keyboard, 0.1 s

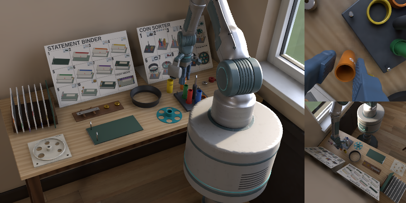R 186 1025 1572, 0 100 0, -50 0 -87, 35. Base. Camera 1076, 2 59 81, 100 -3 0

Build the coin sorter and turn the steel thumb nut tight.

> x12
